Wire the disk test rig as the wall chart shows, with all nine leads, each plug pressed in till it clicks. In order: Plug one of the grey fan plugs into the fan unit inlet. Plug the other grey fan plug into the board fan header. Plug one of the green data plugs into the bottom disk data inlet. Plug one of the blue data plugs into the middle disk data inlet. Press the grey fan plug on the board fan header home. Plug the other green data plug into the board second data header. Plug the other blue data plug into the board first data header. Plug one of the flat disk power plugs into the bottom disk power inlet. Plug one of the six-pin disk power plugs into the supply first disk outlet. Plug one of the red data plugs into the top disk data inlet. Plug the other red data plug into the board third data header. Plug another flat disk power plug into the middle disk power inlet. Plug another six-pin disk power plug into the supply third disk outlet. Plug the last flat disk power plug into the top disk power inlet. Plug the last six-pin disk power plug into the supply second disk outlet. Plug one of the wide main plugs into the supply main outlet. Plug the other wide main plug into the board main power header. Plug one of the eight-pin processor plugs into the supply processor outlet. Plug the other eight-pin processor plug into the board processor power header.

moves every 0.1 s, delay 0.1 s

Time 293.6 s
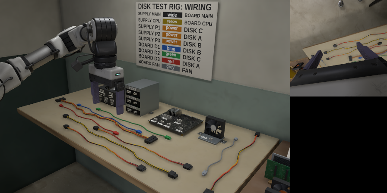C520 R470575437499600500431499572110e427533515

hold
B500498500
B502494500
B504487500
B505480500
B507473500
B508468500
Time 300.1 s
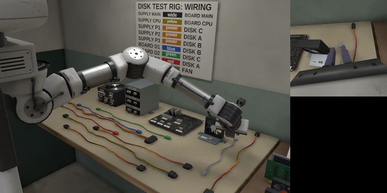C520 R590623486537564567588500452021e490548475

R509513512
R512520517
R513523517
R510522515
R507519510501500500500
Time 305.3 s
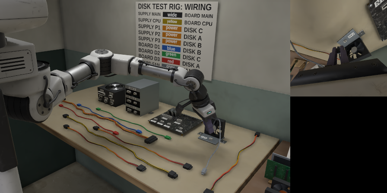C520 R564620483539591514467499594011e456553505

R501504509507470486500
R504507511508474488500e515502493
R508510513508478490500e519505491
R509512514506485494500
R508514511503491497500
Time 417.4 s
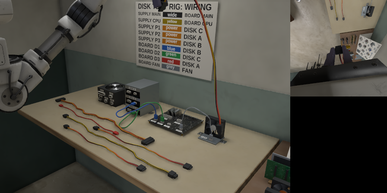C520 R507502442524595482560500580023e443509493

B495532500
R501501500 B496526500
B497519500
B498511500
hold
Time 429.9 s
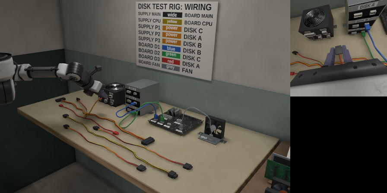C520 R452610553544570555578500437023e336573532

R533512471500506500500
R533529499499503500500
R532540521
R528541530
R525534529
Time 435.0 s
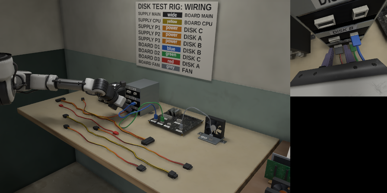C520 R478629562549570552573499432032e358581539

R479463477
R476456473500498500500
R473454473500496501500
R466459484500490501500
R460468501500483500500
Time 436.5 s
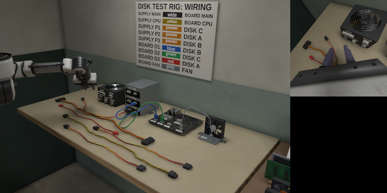C520 R423610590497571571600500505032e336572532

R469525535500480500500
R478530525501484500500
R489528513501490500500
R496522505500495500500
R500512501
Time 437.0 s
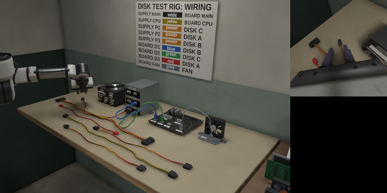C520 R412622603478571567595500532032e340578533

hold
hold
hold
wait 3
R498505507500500500493
R497509514
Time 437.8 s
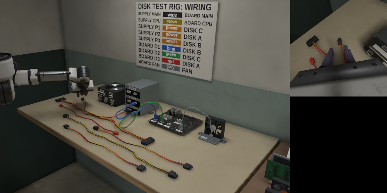C520 R412625604477571567595500532032e340579533

R495515520
R496516521
R496517518
R498515512
R499512506
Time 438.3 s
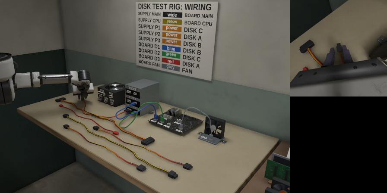C520 R410633613477571567595500532025e342582533

R500508502
hold
R500503500
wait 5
R500503500500500500474
hold
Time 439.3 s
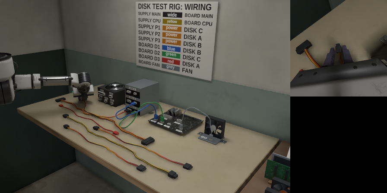C520 R410634614477570567595500532025e343583533

R500502500
hold
hold
hold
hold
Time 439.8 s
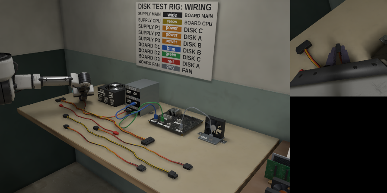C520 R410634614477570568595500532016e343583533

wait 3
R500490500500501500500
R500478498500504500500
R502468494501511500500e482481495
R504469488500518500500e474480490
R507475482500524500500e468482485
R510483476500528500500
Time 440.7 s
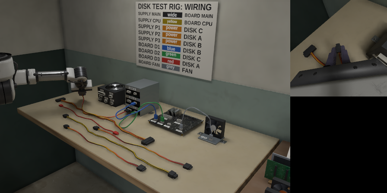C520 R411623610489570571599500515016e333575530

R512492471500531500500
R513496470500532500500
R513501470499532500500
R513504471499531500500
R514511476499531500500
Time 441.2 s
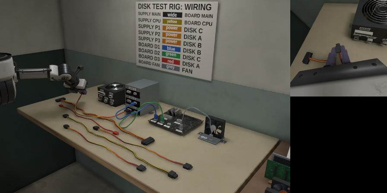C520 R417620596526570567593500463016e318571519

R516517483500529500500
R518523499500521500500
R520525514500511500500
R519520519
R514511515500501500500
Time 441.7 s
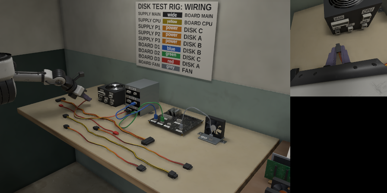C520 R425629594548570553574500433016e320572521

R507504508
hold
hold
hold
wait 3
R506500505
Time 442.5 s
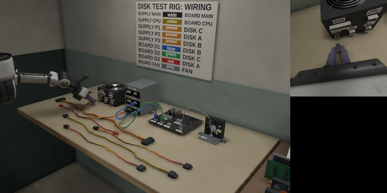C520 R428631597548570553574500433016e322573522

R512500509499501500500
R513500510
R508500508
R505500506
R505500506
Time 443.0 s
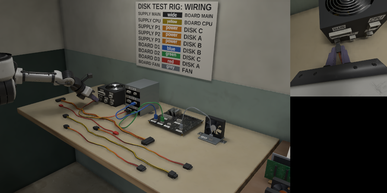C520 R433631601548571552574500432016e327572526

R507500506
R507500508
R508501509
R508501510
R508501509
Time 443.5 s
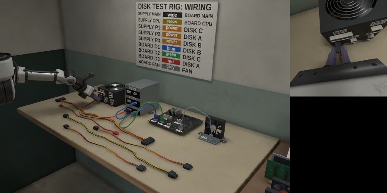C520 R435631603548572551574499432016e330571528

hold
R503500503
R500500501
R500500500
hold
hold
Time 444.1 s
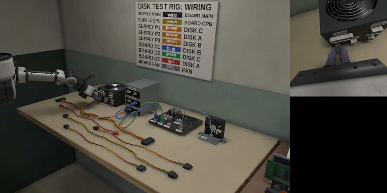C520 R435631603548571552574500432016e329572528

R501500500500500500510
hold
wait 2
R500500500
hold
hold
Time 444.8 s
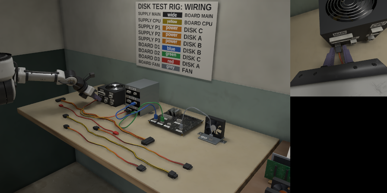C520 R435631603548571552574499432026e329572528

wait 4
R495491494
R489480487500499500500
R482467482500495500500
R479463480500489500500
R475468481500479500500
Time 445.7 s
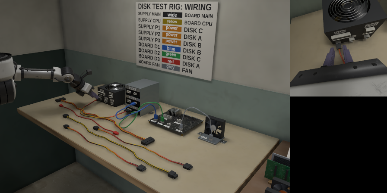C520 R429622598546571554577500436026e322566523

R472477483500470500500
R468485486500465500500
R466491488500463500500
R465496489500463500500
R465499489500463500500
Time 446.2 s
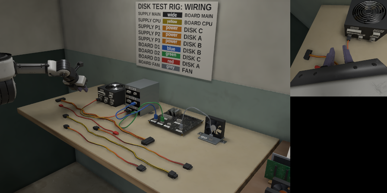C520 R414612590512571570599500483026e321566522

R465502489500463500500
R466504488500463500500
R467508489500463501500
R469512489499464501500e517494513
R475518492499468500500e520483514
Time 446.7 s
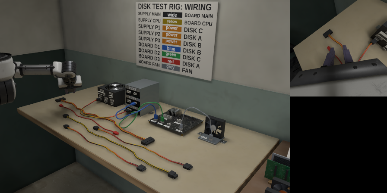C520 R397614585470571564590500543026e328568527

R481521494500473500500e519480513
R489523496500482500500e517487510
R495520498500490501500e514490508
R498513499e507495504
R500505500500499500500e504495502
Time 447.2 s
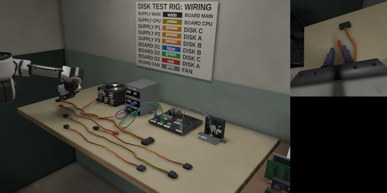C520 R390624582450570550571500571026e335561531

Re500497500
hold
hold
hold
hold
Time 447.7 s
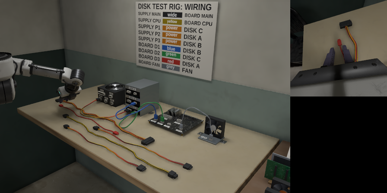C520 R390625582450570550570500571026e335560531

R496504506499500500497e501493500
R490509511e500488499
R485513516500499500500e497492498
R485515517500499499500e496501498
R488517515
R491516510
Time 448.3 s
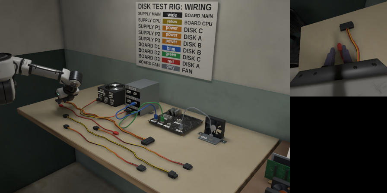C520 R385630589449571549570500572023e334559531

R495512505
R498507502
R500504500
hold
hold
